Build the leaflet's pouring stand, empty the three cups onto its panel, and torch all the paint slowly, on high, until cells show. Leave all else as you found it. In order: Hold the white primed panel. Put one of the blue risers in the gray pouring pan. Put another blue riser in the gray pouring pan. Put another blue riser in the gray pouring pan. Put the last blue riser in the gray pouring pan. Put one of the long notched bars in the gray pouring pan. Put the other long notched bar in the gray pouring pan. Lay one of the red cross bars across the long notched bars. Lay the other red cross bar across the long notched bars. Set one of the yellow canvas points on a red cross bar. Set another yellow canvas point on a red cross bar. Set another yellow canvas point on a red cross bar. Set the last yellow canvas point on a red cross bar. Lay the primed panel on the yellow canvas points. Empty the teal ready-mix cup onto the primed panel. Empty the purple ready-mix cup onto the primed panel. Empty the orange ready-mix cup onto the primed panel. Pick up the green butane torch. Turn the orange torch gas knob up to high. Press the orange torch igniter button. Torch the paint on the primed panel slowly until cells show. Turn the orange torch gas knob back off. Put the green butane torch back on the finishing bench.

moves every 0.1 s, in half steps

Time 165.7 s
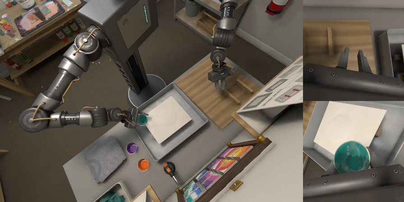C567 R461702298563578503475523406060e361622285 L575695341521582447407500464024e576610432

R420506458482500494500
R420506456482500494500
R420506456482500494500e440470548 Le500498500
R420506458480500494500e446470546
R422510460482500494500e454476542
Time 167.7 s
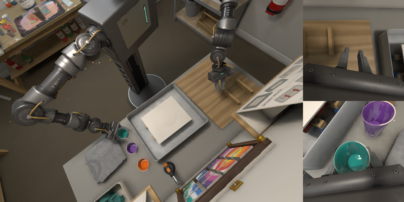C567 R429724281569571483476500403060e350620293 L575695341521582447407500464024e576609432

hold
hold
R500500500500500500524
hold
hold
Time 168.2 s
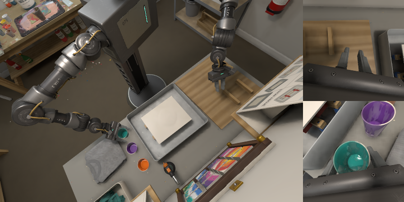C567 R429724281569571483476500403072e350620293 L575695341521582447407500464024e576609432

hold
R498496502
R490488504
R474472506
R456454512
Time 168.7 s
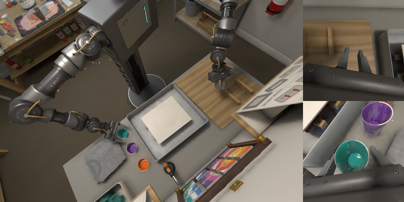C567 R426721281569571483476500403084e347617295 L575695341521582447407500464024e576609432

R448440508500496500500
R454434490500486500500
R474444466500474500500
R510470440500464500500
R540494426500460500500
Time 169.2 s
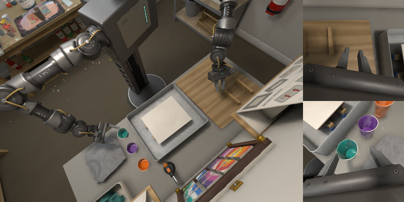C567 R418708276571571495493499400084e339607303 L575695341521582446407500464024e576609432

R552504422502458500500
R548504428500462500500
R538502440500468500500
R528502458500476500500
R520500472498484500500
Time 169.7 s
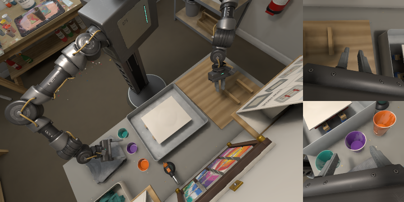C567 R429708260569570516522500403084e353617290 L575695341521582447407500464024e576609432

R512500484498492500500
hold
R502500498
hold
hold
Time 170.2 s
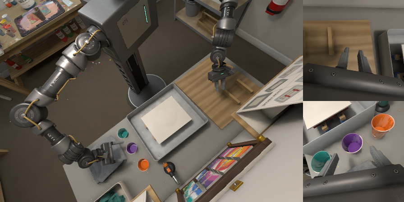C567 R431709257568570519528500404084e355619289 L575695341521582447407500464024e576609432

R508508502
R516518506
R528532510
R536540512
R538540512
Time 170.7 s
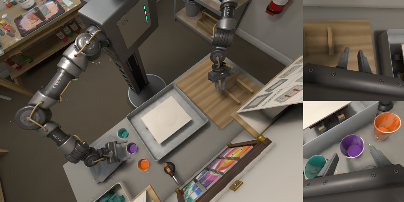C567 R436715258568570519528500404084e359623287 L575695341521582447407500464024e576609432

R534534510
R530532510500500502500
R530530508
R524524506
R516516506
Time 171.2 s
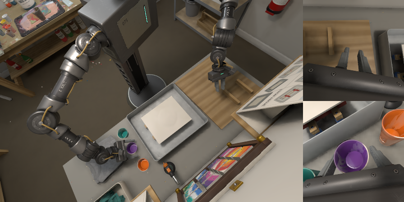C567 R444722260568571520528500404084e365629284 L575695341521582447407500464024e576609432

hold
hold
R500498500
R500500500500500500497
R502500500500500500496
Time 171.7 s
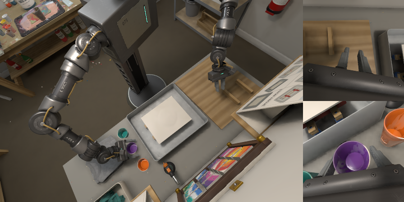C567 R445724261568571519528500404083e366629284 L575695341521582447407500464024e576609432

hold
R500498500500500500497
hold
R500500500500500500497
R500500500
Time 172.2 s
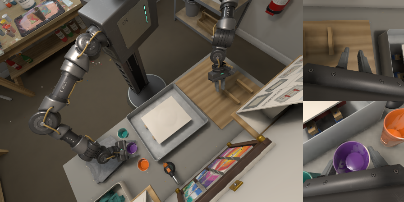C567 R445724261568571520528500404074e366629284 L575695341521582447407500464024e576609432

R500500500500500500497
hold
R500500502500500500497
hold
R500500500500500500497
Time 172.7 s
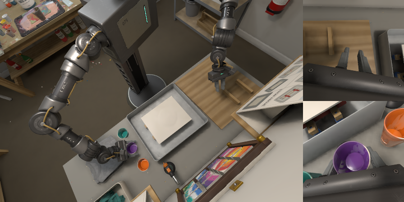C567 R445724261568571520528500404068e366629284 L575695341521582447407500464024e576609432

hold
R500498500500500500497
hold
R500500500500500500497
hold
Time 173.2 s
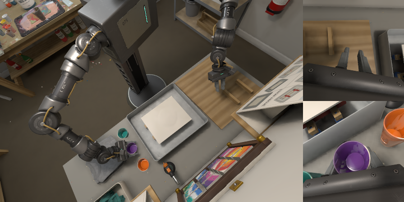C567 R445724261568571520528500404062e366629284 L575695341521582447407500464024e576609432

hold
R500492502
R500478502500500500497
R500456500500500500496
R498434500500500500508
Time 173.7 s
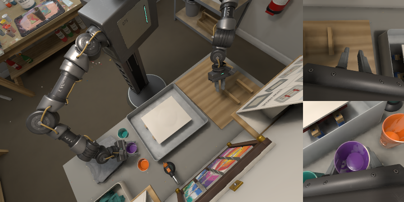C567 R445720261568571520528500404059e364627284 L575695341521582447407500464024e576609432

R506422508502502500500
R518424524506506502500
R538440544512510506500
R556466562518516510500
R568484574522522514500
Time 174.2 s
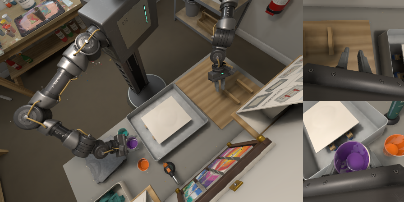C567 R452704269566572520520509402060e360621286 L575695341521582447407500464024e576609432

R570490578522522514500
R570492578522522512500e536510480
R568492578522522512500
R568490578522522514500
R568490580524522514500
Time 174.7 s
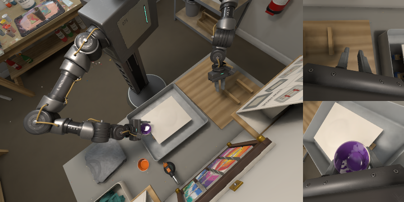C567 R470701290561576522497529404060e370624281 L575695341521582447407500464024e576609432

R568490578522522512500
R568492578522522512500
R560492570520520512500
R550492558516518510500e570510484
R538494544512514508500
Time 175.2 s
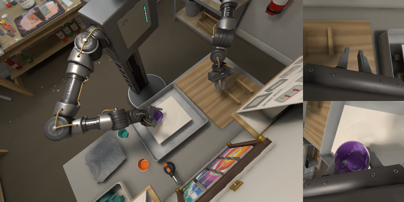C567 R487699308557578525476544414060e389630276 L575695341521582447407500464024e576610432

R524496528508508506500
R512498516506504502500
hold
R500500502500500500500
hold
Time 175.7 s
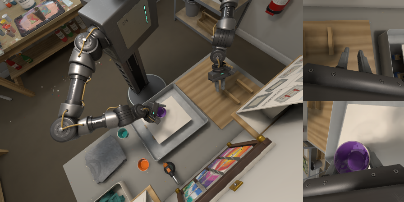C567 R490699312556579526471548417060e394630275 L575695341521582447407500464024e576610432

hold
hold
hold
hold
R504498498508512502500
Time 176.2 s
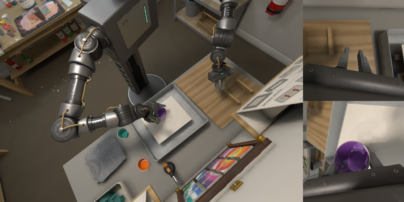C567 R490699312556579525472547417060e394630275 L575695341521582447407500464024e576610432

R508498498516526506500
R510498498524538510500
R510498498528544512500
R512498498530546512500
R512498498530546510500
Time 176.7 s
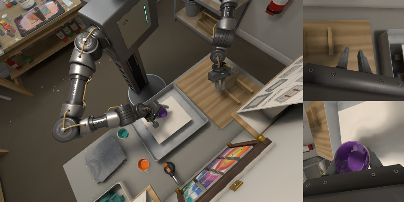C567 R493698312557578523443559442060e396631275 L575695341521582447407500464024e576610432

R514498496528546510500
R512498496530546510500
R512498496532546510500
R512498494534546506500
R510498494536544502500e490500502
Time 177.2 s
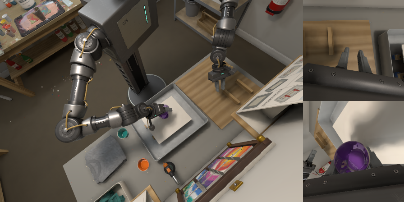C567 R496698311560577521423563488060e397633275 L575695341521582447407500464024e576610432

R508498492538542498500e478504504
R508498490538540494500
R506500490538540492500
R506498488540540490500
R506496488540538488500
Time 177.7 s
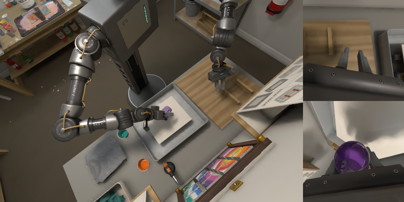C567 R498698308571566522431561539060e390636276 L575695341521582447407500464024e576610432

R504488486540534484500
R502480488544532480500
R496466488546526472500
R494452488548520464500
R490444486546516458500
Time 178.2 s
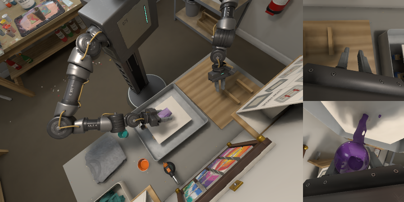C567 R498691305588541523458548577060e379639280 L575695341521582447407500464024e576610432

R488444486544514458500
R490456490534510466500
R494470494522506478500
R498484498510502488500
hold
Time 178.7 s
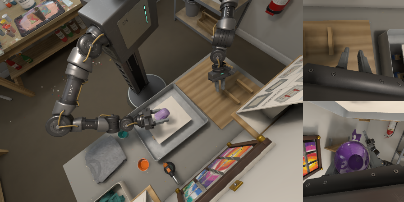C567 R496681302597512523475534590060e373642283 L575695341521582447407500464024e576610432

hold
hold
hold
hold
hold
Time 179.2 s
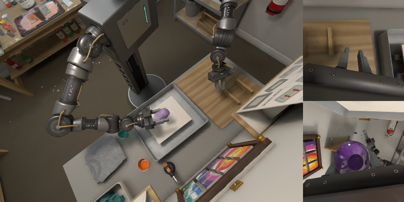C567 R496681302597510523475534590060e373642283 L575695341521582447407500464024e576610432

hold
hold
hold
hold
hold
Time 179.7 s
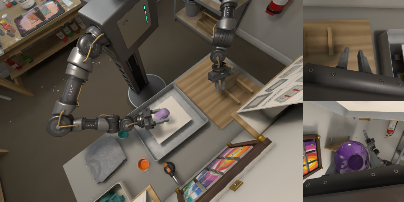C567 R496681302597510523475534590060e373642283 L575695341521582447407500464024e576610432

hold
hold
hold
hold
hold
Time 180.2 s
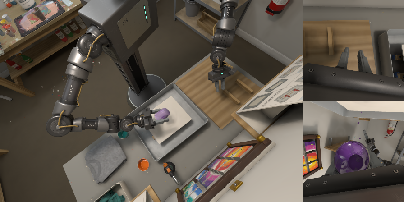C567 R496681302597510523475534590060e373642283 L575695341521582447407500464024e576610432

hold
hold
hold
hold
hold
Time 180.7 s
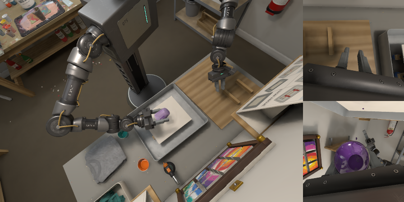C567 R496681302597510523475534590060e373642283 L575695341521582447407500464024e576610432

hold
hold
hold
hold
hold
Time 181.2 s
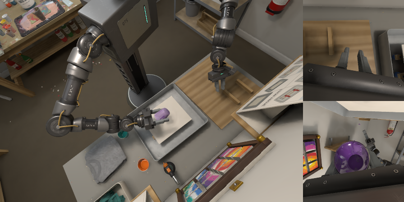C567 R496681302597510523475534590060e373642283 L575695341521582447407500464024e576610432

hold
hold
hold
hold
hold
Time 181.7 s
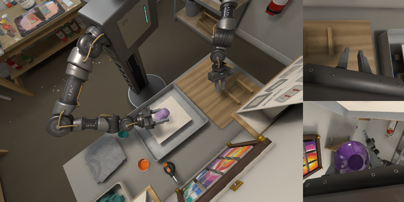C567 R496681302597510523475534590060e373642283 L575695341521582447407500464024e576610432

hold
hold
hold
hold
hold
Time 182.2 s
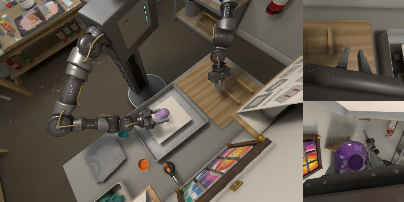C567 R496681302597510523475534590060e373642283 L575695341521582447407500464024e576610432

hold
hold
hold
hold
hold
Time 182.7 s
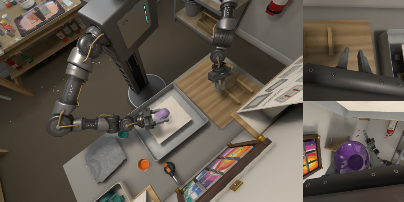C567 R496681302597510523475534590060e373642283 L575695341521582447407500464024e576610432

hold
hold
hold
hold
hold
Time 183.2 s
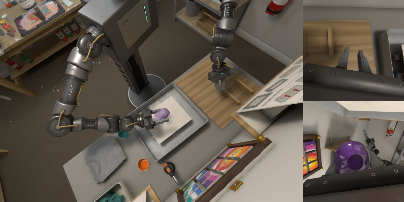C567 R496681302597510523475534590060e373642283 L575695341521582447407500464024e576610432

hold
hold
R504514504490498510500
R508530508478494522500
R512546514466490534500e524480484
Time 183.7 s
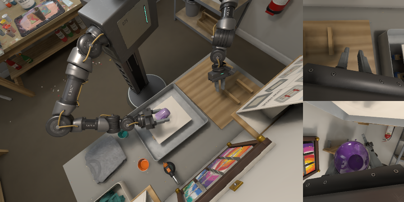C567 R497684303595519524471539587060e374641283 L575695341521582447407500464024e576610432

R512558514456486542500e536478480
R508556514450482542500
R504548514446476540500
R500532514446468530500
R496518514448462522500
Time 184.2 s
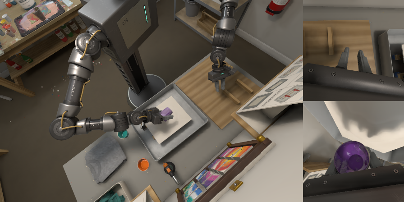C567 R499696306580556522444556561060e386637278 L575695341521582447407500464024e576609432

R492510516452456516500
R490504516452454514500
R490500514452452510500
R490500512452450506500
R488502510456448502500
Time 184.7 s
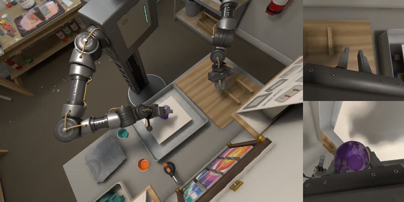C567 R496698310562576521423564498060e395633275 L575695341521582447407500464024e576609432

R488502508458448496500e510486494
R486500506462446490500e500488498
R484500504464444486500e488490500
R484502504464444486500
R484502502464444486500
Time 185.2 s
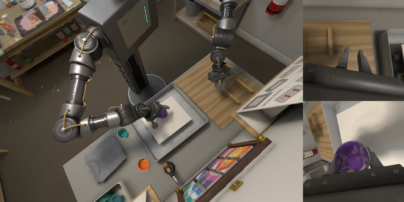C567 R493698311558578523444559441060e395631275 L575695341521582447407500464024e576609432

R474504492464444486500
R464504476464448486500
R452506456470458486500
R442508440476472486500
R438508432478478486500
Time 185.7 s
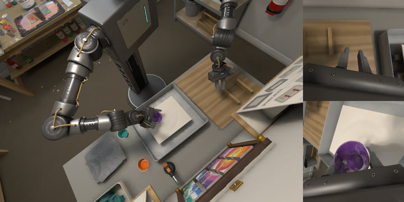C567 R482700303558578524481541411060e383628277 L575695341521582447407500464024e576610432

R440506434480480488500
R442506432480480488500
R442508432480480488500
R440508432480480488500
R440506432482480490500
